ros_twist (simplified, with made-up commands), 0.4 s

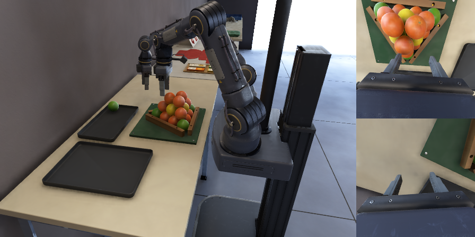R 577 -228 105, 5 0 -100, -49 87 -2, 68. L 412 -25 172, 0 1 -100, 0 100 1, 68. Base. Camera 116 1043 628, 19 -86 -48, -98 -22 1

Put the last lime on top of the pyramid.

right_twist: {linear: {x: 0.188, y: 0.188, z: -0.021}, angular: {x: 0.04, y: -0.26, z: 0.00}}
right_gripper: {position: 0.068}
left_twist: {linear: {x: 0.107, y: 0.221, z: -0.042}, angular: {x: 0.00, y: 0.01, z: 0.00}}
left_gripper: {position: 0.068}
cmd_vel: {linear: {x: 0.000, y: 0.000}, angular: {z: 0.000}}
